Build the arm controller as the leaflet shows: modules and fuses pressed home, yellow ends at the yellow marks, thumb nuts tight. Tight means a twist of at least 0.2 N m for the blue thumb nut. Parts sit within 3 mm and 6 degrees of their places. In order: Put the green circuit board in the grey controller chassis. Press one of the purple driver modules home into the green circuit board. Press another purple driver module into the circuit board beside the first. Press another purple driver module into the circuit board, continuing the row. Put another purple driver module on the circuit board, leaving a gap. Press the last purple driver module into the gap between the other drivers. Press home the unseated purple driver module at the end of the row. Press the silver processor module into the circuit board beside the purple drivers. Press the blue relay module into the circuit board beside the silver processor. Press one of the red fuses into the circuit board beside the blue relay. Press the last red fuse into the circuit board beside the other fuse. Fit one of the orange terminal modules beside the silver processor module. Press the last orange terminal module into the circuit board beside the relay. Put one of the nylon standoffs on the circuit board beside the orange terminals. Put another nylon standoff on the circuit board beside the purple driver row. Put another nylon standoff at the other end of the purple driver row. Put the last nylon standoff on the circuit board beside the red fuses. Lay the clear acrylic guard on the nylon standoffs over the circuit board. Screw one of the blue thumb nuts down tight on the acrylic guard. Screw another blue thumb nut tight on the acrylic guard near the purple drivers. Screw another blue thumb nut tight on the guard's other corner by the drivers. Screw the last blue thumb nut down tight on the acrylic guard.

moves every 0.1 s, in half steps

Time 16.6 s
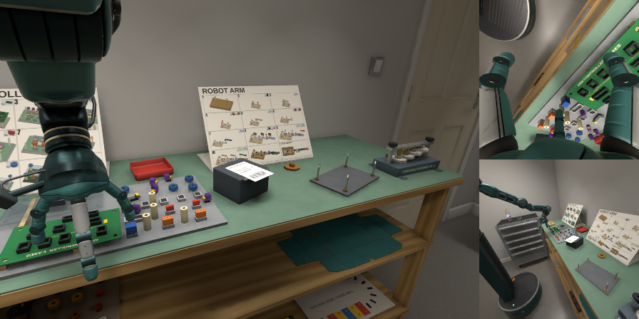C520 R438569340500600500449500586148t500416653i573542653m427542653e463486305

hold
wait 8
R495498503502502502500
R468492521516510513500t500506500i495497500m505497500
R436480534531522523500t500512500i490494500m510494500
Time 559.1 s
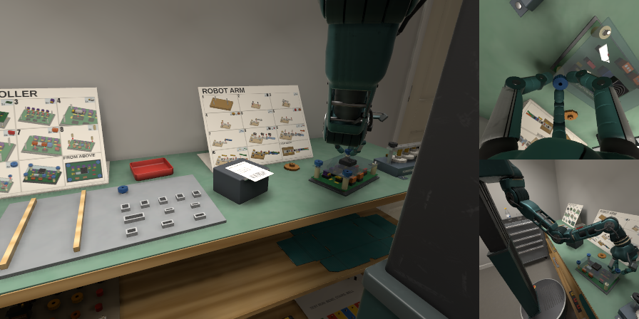C520 R595569468501600500438500422027t500479652i520511652m482511652e560530396

hold
R500500500
hold
hold
R500500500500502500500t500504500i501501500m504498500
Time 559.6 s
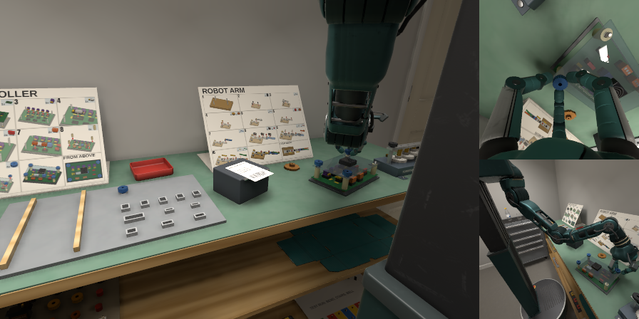C520 R595569468500600501439501421026t500479652i519511652m482511652e560531396

R500500500498504499500t500504501i501501501
R500500500498506499500m504498500
Rt500500499i499499500m502499499
R498502499500504500500t500503498i494497498m506497497
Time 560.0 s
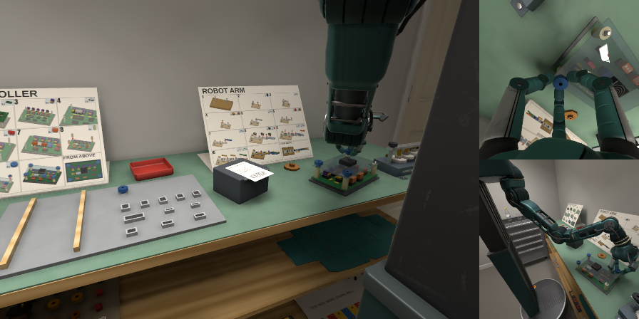C520 R595569468501600500436500423024t500482653i520512653m484509653e560530396

R500502500500510500500t500505497i492495497m508496496
R500500500499538502500t500506497i493496496
R500500500499568502500t500507497i493496496m508495496
R500500500500580500500
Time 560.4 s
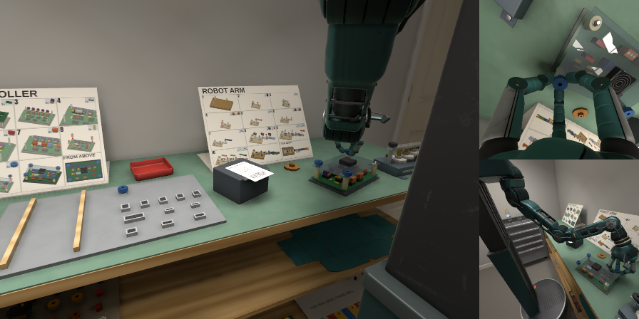C520 R595569468499600500417499444021t500482652i518511651m485509652e559528399

R498498499501582498500t500508497i492495497m509494495
R498498499500584500500t500509496i491494496m511493494
R498498499500584500500t500510495i489494495m512493493
R497498500498584499500
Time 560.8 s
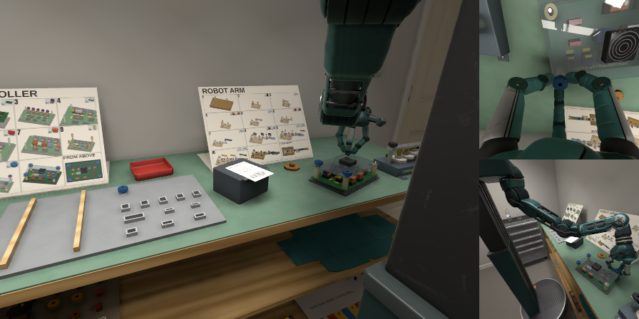C520 R596569468500600501400500503020t500482652i518510651m485509652e558519406

R497498500498578499500m512492494
R496498499500548500500m511493494
hold
R496498499499502502500
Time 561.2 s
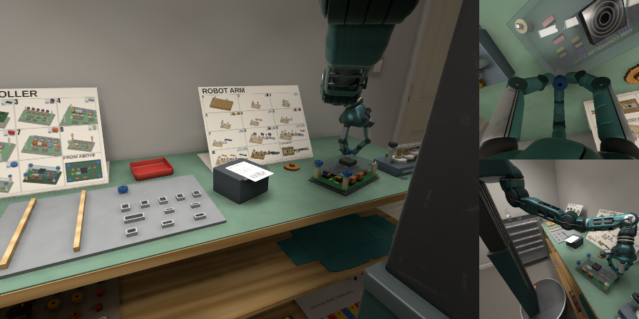C520 R596569468501600500408501539020t500482651i518510651m485509652e559509412

Rm511492494
Rm511492494
Rt500507497i493495497m509494496
Rt500503499i498498499m503498499
R497498500500496500500t500499500i501500500m499500500
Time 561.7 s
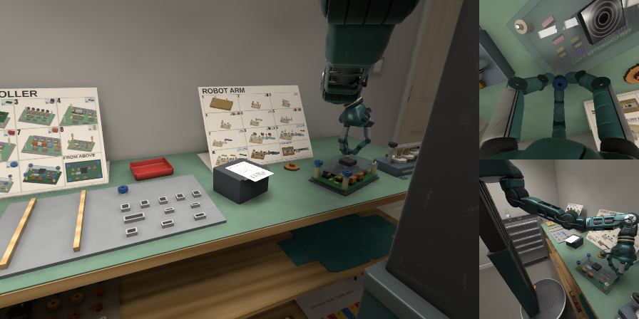C520 R596569468501600500408501539022t500482652i518510652m485509652e559508412

R497498500500494500500t500499500i501501500
R497500500502488501500t500498500i502501500m499501500
R497500500502460501500
R498500499500430500500t500500499i501500500
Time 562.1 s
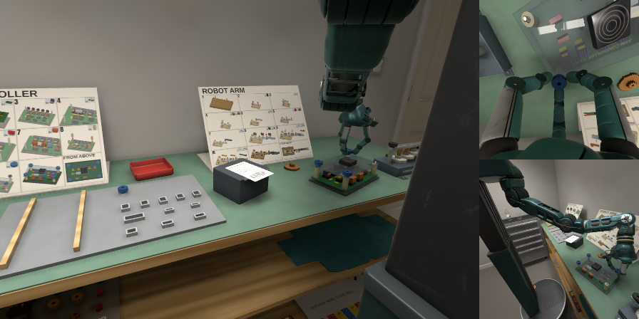C520 R595569468500600500402500519026t500479652i520512652m483510652e559513410

R498500499500418500500i499499500
R500500500500416500500
R500500500500416500500
R500500500500414500500
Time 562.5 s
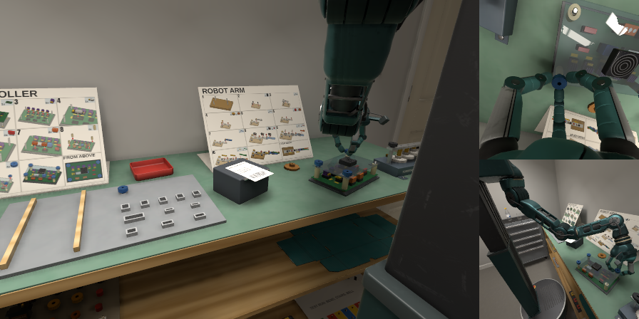C520 R595569468500600500410500457025t500479652i519511652m483510652e558526401

R500500500500416500500
R502500501500422500500
R503500500502450501500i498499499
hold
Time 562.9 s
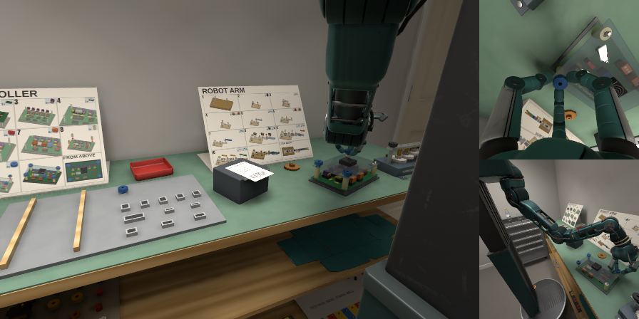C520 R595569468500600500439500421025t500479651i519511652m483510652e560530396

hold
Rm499500499
Rt500500501i501500500m502499500
R500500500500502500500t500503501i501501501m504498500
R500502500500504500500
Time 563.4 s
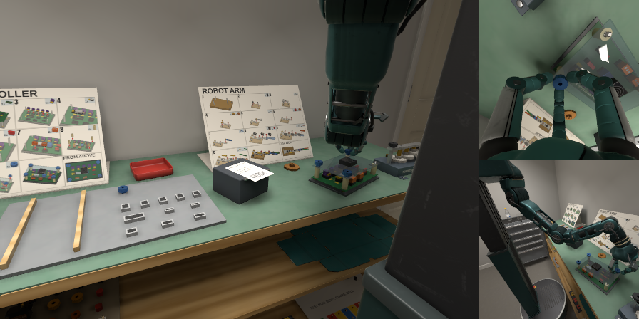C520 R595569468500600500438500422025t500480652i520512652m484509653e560530396

R500502500498504499500t500504500m499500500
R500500500498504499500t500501500i499500500m501499500
R500500500500506500500t500504498i494497497m507496496
R501500498500510500500t500507496i490494495m512493494
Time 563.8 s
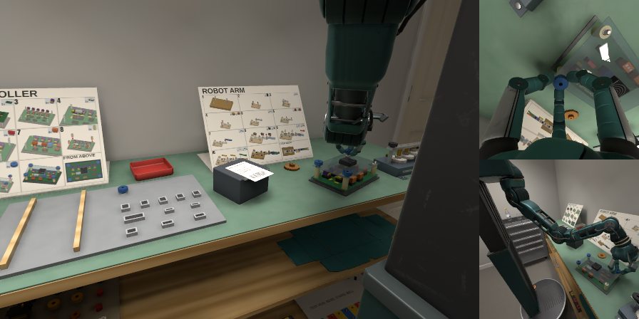C520 R595569469500600500435500424022t500482652i520511652m485509652e560530396

R500500497500538500500t500506497i491495496m510494495
R500500497500568500500t500506497i491495496m510494495
R498498499500580500500t500508497i490494496m511494495
R498498499500584500500t500509496i489494495m512493494
